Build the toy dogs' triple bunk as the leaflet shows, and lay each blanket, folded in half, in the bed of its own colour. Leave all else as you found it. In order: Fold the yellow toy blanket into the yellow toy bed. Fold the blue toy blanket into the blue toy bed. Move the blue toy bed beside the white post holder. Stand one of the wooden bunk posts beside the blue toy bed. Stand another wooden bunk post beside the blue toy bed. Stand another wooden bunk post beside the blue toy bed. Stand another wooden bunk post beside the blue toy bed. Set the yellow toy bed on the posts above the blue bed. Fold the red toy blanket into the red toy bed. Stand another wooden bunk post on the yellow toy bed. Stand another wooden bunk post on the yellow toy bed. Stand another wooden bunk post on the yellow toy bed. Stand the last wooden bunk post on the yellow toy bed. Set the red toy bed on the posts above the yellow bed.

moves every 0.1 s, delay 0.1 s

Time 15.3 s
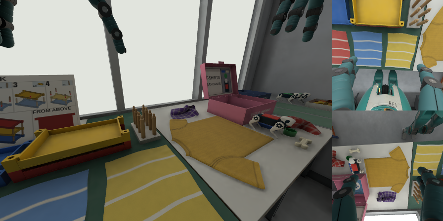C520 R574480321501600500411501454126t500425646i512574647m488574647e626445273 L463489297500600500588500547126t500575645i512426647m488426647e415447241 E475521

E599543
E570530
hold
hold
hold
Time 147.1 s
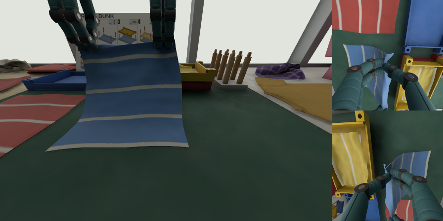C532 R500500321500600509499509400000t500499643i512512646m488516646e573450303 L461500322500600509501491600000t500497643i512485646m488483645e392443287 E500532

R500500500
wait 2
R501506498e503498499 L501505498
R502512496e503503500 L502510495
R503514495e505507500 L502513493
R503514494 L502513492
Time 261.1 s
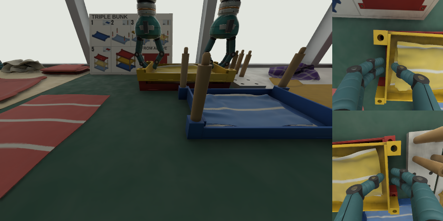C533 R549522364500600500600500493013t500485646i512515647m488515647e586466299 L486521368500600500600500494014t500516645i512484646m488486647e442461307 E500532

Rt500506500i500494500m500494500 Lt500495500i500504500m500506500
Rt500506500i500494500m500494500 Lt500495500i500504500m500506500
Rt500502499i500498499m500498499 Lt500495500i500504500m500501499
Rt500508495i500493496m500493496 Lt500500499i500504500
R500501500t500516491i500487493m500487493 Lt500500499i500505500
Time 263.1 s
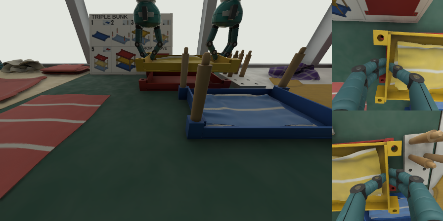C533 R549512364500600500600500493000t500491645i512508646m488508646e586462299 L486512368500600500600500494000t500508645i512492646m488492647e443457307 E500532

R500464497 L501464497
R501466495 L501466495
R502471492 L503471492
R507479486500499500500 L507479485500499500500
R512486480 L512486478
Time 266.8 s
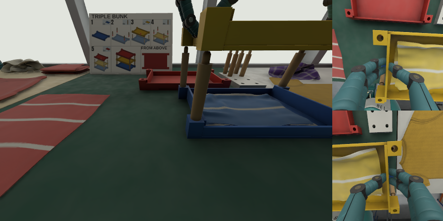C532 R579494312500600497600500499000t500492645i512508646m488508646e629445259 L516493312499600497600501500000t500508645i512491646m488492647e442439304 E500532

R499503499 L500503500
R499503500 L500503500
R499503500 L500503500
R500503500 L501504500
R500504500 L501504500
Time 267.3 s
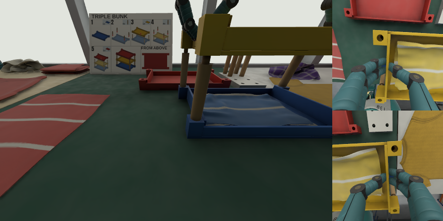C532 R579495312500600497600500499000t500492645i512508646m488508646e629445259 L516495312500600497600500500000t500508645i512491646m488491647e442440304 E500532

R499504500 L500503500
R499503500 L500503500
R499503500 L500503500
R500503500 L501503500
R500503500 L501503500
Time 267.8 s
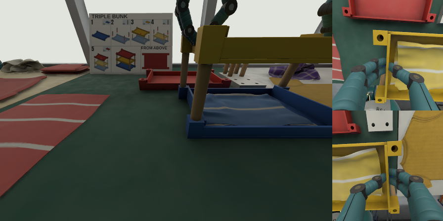C532 R579497312500600497600500499000t500492645i512508646m488508646e630446259 L516497312499600497600500500000t500508645i512491646m488491647e442441304 E500532

hold
hold
Rt500510496i500492497m500492497 Lt500490495i500508496m500510496
R499500500t500499500i500499500m500499500 L500501500t500499500i500501500m500501500
Rt500498500i500501500m500501500 L500500500t500502500i500499500m500499500
R500500500t500497500i500502500m500502500 Lt500503500i500498500m500498500
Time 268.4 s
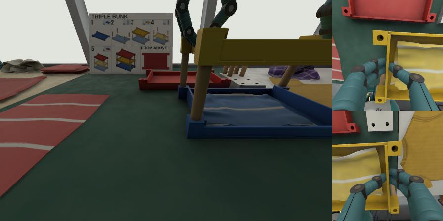C532 R579498312500600497600500499002t500490645i512509647m488509647e630446259 L516497312500600497600500500001t500509646i512490646m488490648e442442304 E500532

Rt500497499i500503499m500503499 Lt500504499i500497499m500497499
Rt500493500i500508500m500508500 Lt500508500i500492500m500492499
Rm500508500 L500500500t500508500i500491500
Rt500495501m500506500 Li500495501
Rm500502500 Lm500498500
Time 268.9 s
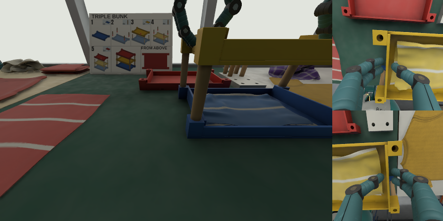C532 R579498312500600496600500499016t500483645i512517647m488517647e630446259 L516497312500600497600500500018t500517645i512482646m488483647e442442304 E500532

hold
R500497500t500499500 L500497500
R500483500 L500484500
R499471500500501500500 L500471500
R497473499501505500500 L497473501500496500500
R494482500501509500500 L494483501501491500500
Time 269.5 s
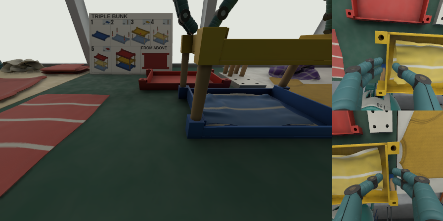C532 R579491312500600497600500499020t500481645i512518647m488518647e629444260 L516490312500600497600500500020t500519645i512482647m488482647e442438303 E500532

R487489502501512500500 L488490503501487500500
R480492503501515500500e491496514 L483493504501485500500
R475494503501516500500 L479496505501484500500
R473496503501516500500 L477498504502484500500
R472499504501516500500 L477499504501483501500
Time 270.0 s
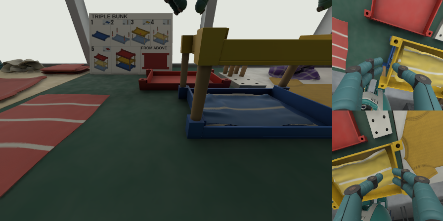C532 R571484313500600499597500475020t500481645i512518647m488518647e626442265 L509484314500600499597500524020t500519645i512482647m488482647e435434302 E500532

R470500504500516500500 L478500504500482501500
R468500504500517500500 L477501504500482500500
R466500504500518500500 L475501505500482500500
R464500504500517500500 L474500505499482500500
R462500504500517500500 L474501504499482500500e477496492
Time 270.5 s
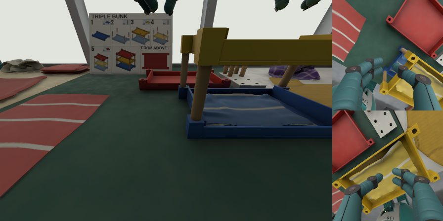C532 R554484315500600500584500445020t500481645i512518647m488518647e616443278 L496484316500600501583499555020t500519645i512482647m488482647e423433300 E500532

R461500504500518500500 L474501504500482501500
R461500504500518500500 L474501504500482501500
R462501504500518500500 L474502504500482500500
R462500505500517501500 L475501503500482500500
R464500504500517501500e470494515 L476501503500483500500
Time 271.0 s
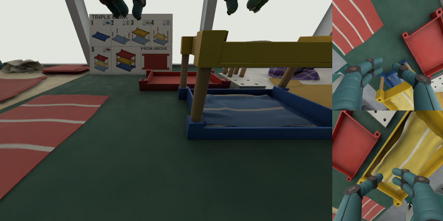C533 R532488317501600500559499420020t500481645i512518647m488518647e599446290 L481489319500600500560500580020t500519645i512482647m488482647e410436296 E500532

R466501503500517500500e473494512 L476502503500483500500
R468501503500517500500 L477503503500484500500
R469502503501517500500 L478504503500485500500
R471505503501516500500 L479506502500486501500
R472506503500515501500 L479507502500486501500
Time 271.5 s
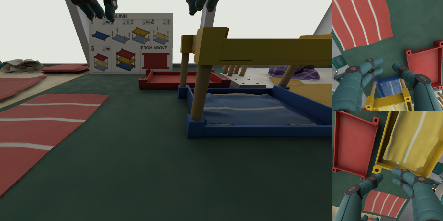C532 R514484320501600500532500405020t500481645i512518647m488518647e584439298 L469486321500600500531499595020t500519645i512482647m488482647e400433290 E500532

R473507503500515501500 L480508502500487500500
R475507503500514500500 L482508502500488500500e488500491
R476506502500513500500 L483508502500488500500
R480505502500512500500 L485506502500489500500
R488503501 L491504501
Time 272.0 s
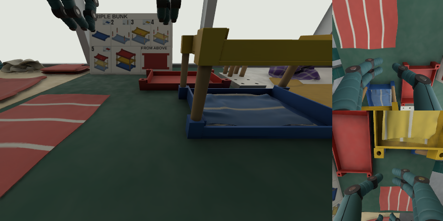C533 R499491321500600500503500400020t500481645i512518647m488518647e570443301 L458494323500600500508500600020t500519645i512482647m488482647e392438286 E500532

R496501501501502501500 L497501500500498500500
hold
R501500500500500500500 L501500500
hold
B500501500
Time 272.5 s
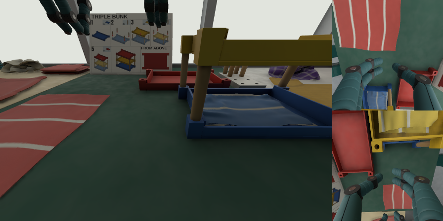C533 R496492322500600500497500400020t500481645i512518647m488518647e567443301 L456495323500600500502500600020t500519645i512482647m488482647e390438285 E500532

B500503500
B500508500
B500514500
B500519499
B500524499
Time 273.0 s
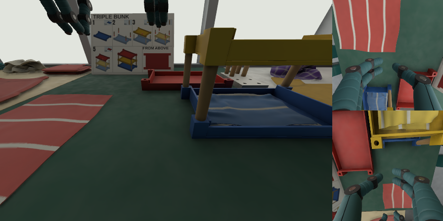C532 R494490321500600500498500400020t500481645i512518647m488518647e565441302 L453493322500600500501500600020t500519645i512482647m488482647e388436284 E500532

B500528499
B500531499
B500534499
B500535499
B500535499
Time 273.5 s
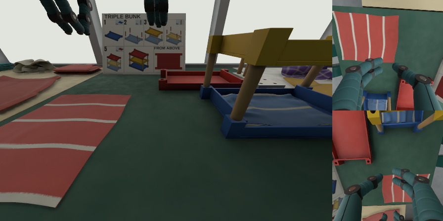C532 R491489322500600500499500400020t500481645i512518647m488518647e563440303 L451492322500600500500500600020t500519645i512482647m488482647e387435284 E500532

B500534499
B500533500
B500531500
B500527499
B500523499
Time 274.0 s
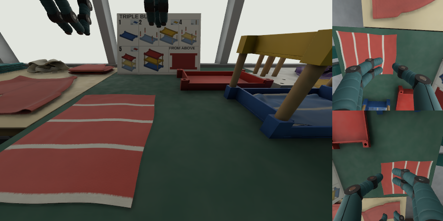C532 R494489324500600500499500400020t500481645i512518647m488518647e566440305 L453492324500600500500500600020t500519645i512482647m488482647e389435285 E500532

B500519499
B500514500
B500508500
hold
hold
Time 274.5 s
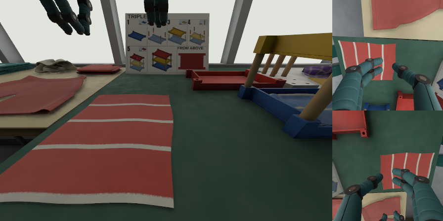C531 R496489322500600500500500400020t500481645i512518647m488518647e568440304 L455491322500600500499500600020t500519645i512482647m488482647e392434283 E500532

hold
hold
hold
R499514500t500494500i500506500m500506500 L500513500t500506500i500494500m500494500
R498528500t500489500i500511500m500511500 L500526500t500511500i500489500m500489500
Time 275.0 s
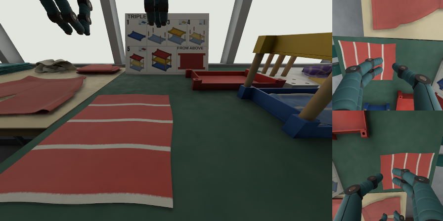C531 R496489322500600500500500400020t500481645i512518647m488518647e568440304 L455491322500600500499500600020t500519645i512482647m488482647e391434283 E500532

R498536501 L499534501
R498539501500499500500 L499536501i500494500m500494500
R498541500 L499538500
R498542500 L499538500
R498542500 L499539500e502514505
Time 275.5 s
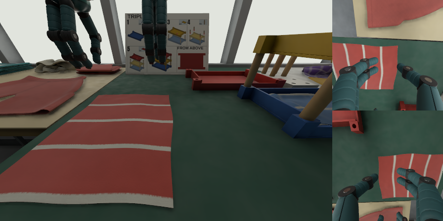C531 R495508322500600500500500400041t500470645i512529647m488528647e568450305 L455509322500600500499500600041t500530645i512471647m488471647e391442285 E500532

R499540500 L500537500
R500536500 L500533500
R501531500 L499528500
R500518500 L500516500
hold
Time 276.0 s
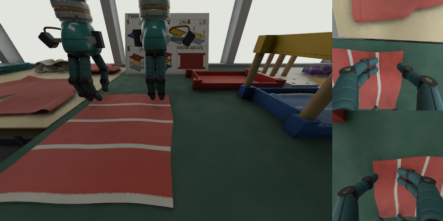C530 R495527322500600500500500400041t500470645i512529647m488529647e567460306 L455527323500600500500500600041t500530645i512471647m488471647e391449288 E500532

hold
hold
R500501500 L499501500
R500503500 L500502500
R500504500 L500503500
R500503500 L500503500
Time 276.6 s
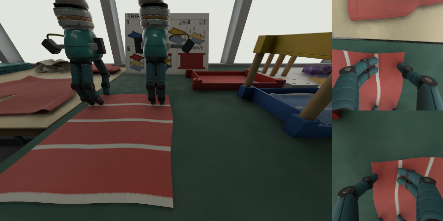C530 R494529322500600500500500400041t500470645i512529647m488529647e567461306 L455528323500600500500500600041t500530645i512471647m488471647e392450288 E500532

hold
hold
Rt500505500i500495500m500495500 Lt500496500i500505500m500505500
hold
Rt500505500i500495500m500495500 Lt500496500m500505500
Rt500505500i500494500m500495500 Lt500496500i500505500m500505500
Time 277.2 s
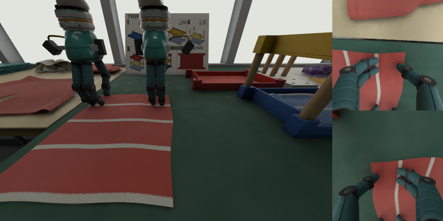C530 R494530322500600500500500400036t500473645i512528647m488526647e567461306 L455529323500600500500500600037t500527645i512472647m488474647e392450289 E500532

Rt500505500i500494500m500495500 Lt500496500i500506500m500505500
Rt500505500m500495500 Lt500496500m500505500
Rt500505500i500493499m500495500 Lt500496500i500501499m500505500
Rt500505500i500493499m500495500 Lt500496500m500505500
Rt500505500m500495500 Lt500496500m500505500
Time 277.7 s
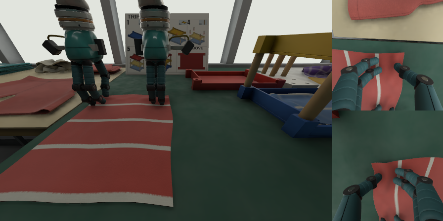C531 R494531322500600499501499400024t500480646i512524647m488519647e567463306 L455530323500600500499500600028t500522645i512473647m488481647e392451288 E500532

Rt500505500i500494500m500495500 Lt500495500m500505500
Rt500505500i500495500m500495500 Li500499500m500506500
Rt500506500i500495500m500495500 Lt500495500i500499500
R501502500500499500500t500506500i500494500m500495500 Lt500495500m500504499
Rt500507499i500494500m500495500 Lt500495500m500501499
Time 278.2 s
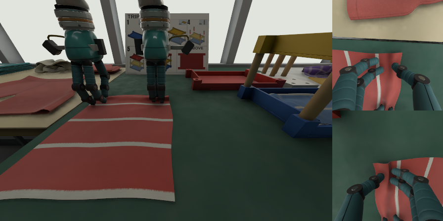C530 R494529323500600500500500400012t500485646i512516647m488512647e567461306 L455529323500600500500500600021t500517646i512473646m488485648e392450289 E500532

R500502499t500502499i500494500m500495500 Lt500495500m500501499
Ri500494500m500495500 Lt500495500
Ri500494500m500494500 Lt500494500
Ri500494500m500494500 Lt500497499i500501500m500502499
Ri500493499 Lt500494497i500504500m500506499
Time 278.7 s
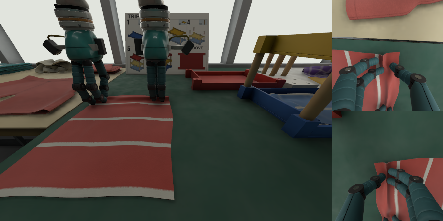C530 R494529323500600500501500400003t500487646i512509647m488505647e567461306 L455528324500600501500499600016t500512646i512472646m488485647e392450289 E500532

Ri500493499 Lt500491496i500507499m500508498
Rt500503499i500497499m500497499
Rt500507498i500496498m500495498
Rt500510497i500495497m500492497 Lt500497499i500503500m500504499
Rm500493497 Lm500504499
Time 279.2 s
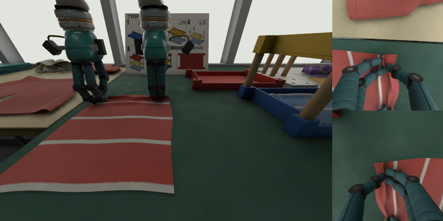C530 R494529323500600500501500400000t500488646i512503647m488501647e567461307 L455529323500600500500500600002t500503643i512479645m488490646e392450289 E500532

Rt500508497i500495498 Li500502500
Lt500498500m500505499
hold
Li500501500
Lt500497499i500502499m500506498
Li500502500
hold
hold
hold
Lt500497499
hold
hold
Lm500507498
Li500501500
hold
hold
Lt500496499
hold
hold
Lt500496498i500501499m500508497
hold
Li500501500
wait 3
R501498500 L499499500
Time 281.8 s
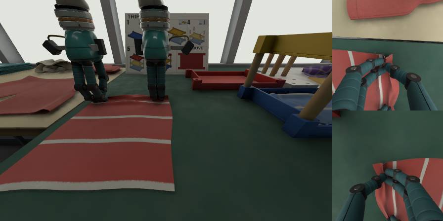C530 R494530323500600500501500400000t500489646i512503647m488501647e567461307 L455529323500600500500500600000t500501644i512484645m488491647e392450289 E500532

R501496500 L499497500
R500493501 L500494501
R500492500 L500492500
R500491500 L500492500m500505499
R500491500 L500492500
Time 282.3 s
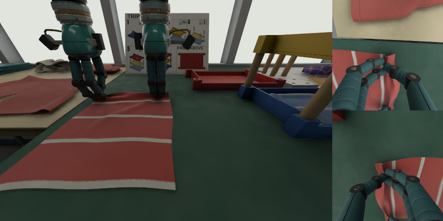C530 R495527322500600500501500400000t500490646i512503646m488500647e567460306 L455526323500600500500500600000t500500643i512484645m488494645e391449288 E500532

R500491500 L500492500i500501500
R500492500 L500492500t500497499
R500493500 L500492500m500505498
R500494500 L500493500t500498499
Li500501500
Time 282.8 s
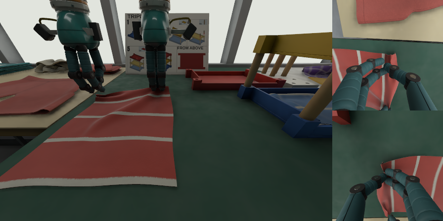C530 R495522322500600500501500400000t500490646i512503646m488500647e567457306 L455521323500600500500500600000t500500643i512485645m488495646e391447287 E500532

L500499500t500502501i500497501m500502500
R500500500 Lt500503501
Lm500501499
Li500499500m500501499
L502500501t500506501i500498500m500495500
L503500503t500517501i500495500m500486501
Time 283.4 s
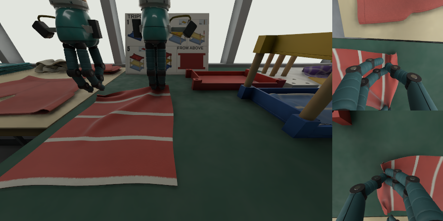C530 R495521322500600500501500400000t500490646i512503646m488500647e567457306 L455521323500600500500500600000t500502644i512483646m488495646e391446287 E500532

L504501504t500523502i500493501m500480501
L504501503t500518500
L503501503t500510500
L503501503i500498500
L502503502
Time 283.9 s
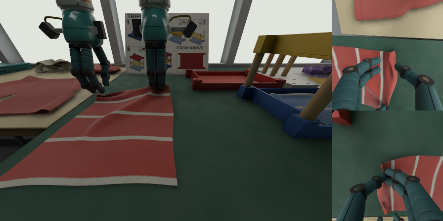C530 R495521322500600500501500400000t500490646i512503646m488500647e567457306 L457521325500600500500500600032t500525645i512476647m488476647e393447289 E500532

L501504502
L501505501
L501505500
L500507500
L500508500
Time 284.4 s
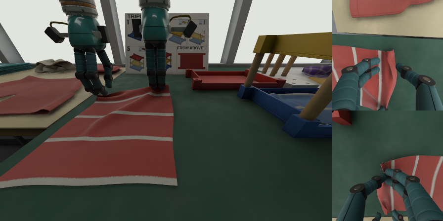C530 R495521322500600500501500400000t500490646i512503646m488500647e567457306 L458523325500600500500500600034t500526645i512475647m488475647e394448290 E500532

L500509500
L500509499e501501501
L500507500
L500505500
hold
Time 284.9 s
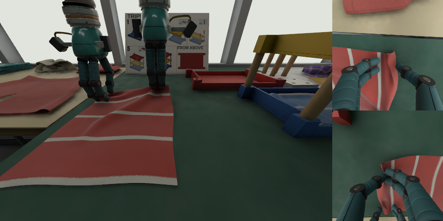C530 R495521322500600500501500400000t500490646i512503646m488500647e567457306 L458527325500600500500500600034t500526645i512475647m488475647e394449290 E500532

hold
hold
Lt500495500i500505500m500506500
hold
Lt500495500i500505500m500506499
Lt500495500i500505500m500506499
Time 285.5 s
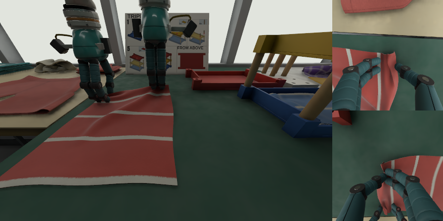C530 R495521322500600500501500400000t500490646i512503646m488500647e567457306 L458528325500600500500500600028t500523645i512478647m488478647e394450290 E500532

Lt500495500i500505500m500506500
Lt500495500i500505500m500505500
Lt500495500i500506500m500505500
Lt500495500i500506500m500505500
Lt500495500i500506500m500505500
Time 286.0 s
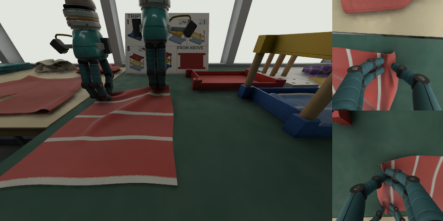C530 R495521322500600500501500400000t500490646i512503646m488500647e567457306 L458528325500600500500500600013t500516645i512485647m488486647e394450290 E500532

Lt500495500i500506500m500505500
Lt500495500i500506500m500505500
Lt500495500i500506500m500505500
Lt500495500i500506499m500505500
Lt500495500i500507499m500506500
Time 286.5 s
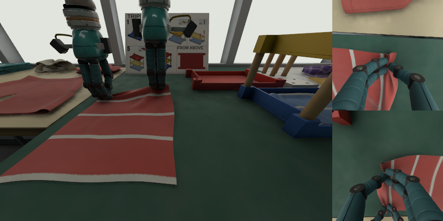C530 R495521322500600500501500400000t500490646i512503646m488500647e567457306 L458528325500600500500500600000t500509646i512492647m488493647e394450290 E500532

Ri500494498 Lt500494499i500507499m500506499
Lt500496498i500504498m500503498
Rt500508497 Lt500491496i500508497m500507497
Lt500488495i500510496m500509496
Li500510496
Ri500494497
hold
R500500500
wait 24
L500500500
R500498501 L499495500
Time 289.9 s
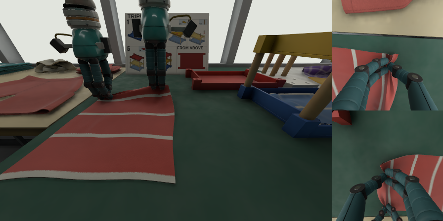C530 R495521322500600500501500400000t500490646i512502647m488500647e567457306 L458528325500600500500500600000t500507647i512494648m488495648e394450291 E500532

R500495501 L498489499
R500493501 L498485498
R500492500 L498483497
R500491500 L498482497
R500490500 L498482498
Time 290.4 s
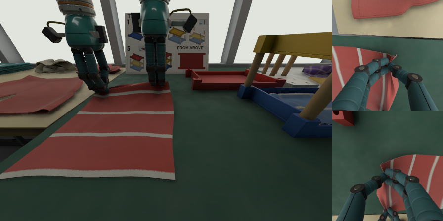C530 R494519323500600500501500400000t500490646i512502647m488500647e567455306 L457522324500600500500500600000t500507647i512494648m488495647e393447289 E500532

R501488501 L498481498
R500486501 L499480499
R500485500 L499480499
R501484500 L499480500
R501483500 L500481500
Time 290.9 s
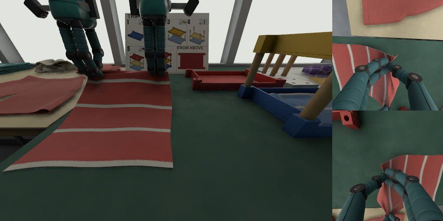C530 R494511323500600500501500400000t500490646i512502647m488500647e567452306 L456511323500600500500500600000t500507647i512494648m488495647e391442287 E500532

R500483501 L499482499e501490497
R500482501 L499482499e501489497
R500482500 L499482500
R501483500 L500484500
R501484500 L500486501
